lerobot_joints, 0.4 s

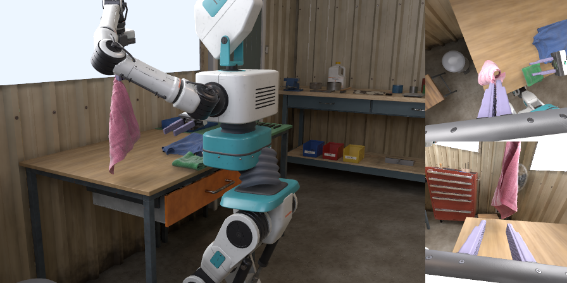R joints 70 70 -91 122 -23 26 -90, 390 -51 958, 15 96 -25, 99 -15 0, 49. L joints 125 43 -80 88 -61 108 -137, 435 193 1202, 15 -21 -97, -22 -96 18, 3. Torso joints 314. Base. Camera -670 1351 1303, 51 -83 -22, -85 -52 0
{"right_j1.pos": 70.1, "right_j2.pos": 69.7, "right_j3.pos": -91.3, "right_j4.pos": 122.5, "right_j5.pos": -23.2, "right_j6.pos": 25.8, "right_j7.pos": -90.2, "right_grip.pos": 38, "left_j1.pos": 125.4, "left_j2.pos": 43.4, "left_j3.pos": -80.2, "left_j4.pos": 87.7, "left_j5.pos": -61.5, "left_j6.pos": 108.2, "left_j7.pos": -136.9, "left_grip.pos": 3, "t1.pos": 314.0, "forward.pos": 0.0, "left.pos": 0.0, "turn_left.pos": 0.0}

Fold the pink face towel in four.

{"right_j1.pos": 73.4, "right_j2.pos": 63.4, "right_j3.pos": -93.6, "right_j4.pos": 118.9, "right_j5.pos": -22.3, "right_j6.pos": 25.5, "right_j7.pos": -89.3, "right_grip.pos": 36, "left_j1.pos": 125.1, "left_j2.pos": 43.7, "left_j3.pos": -80.3, "left_j4.pos": 87.9, "left_j5.pos": -61.6, "left_j6.pos": 107.9, "left_j7.pos": -137.0, "left_grip.pos": 4, "t1.pos": 315.8, "forward.pos": 0.0, "left.pos": 0.0, "turn_left.pos": 0.0}
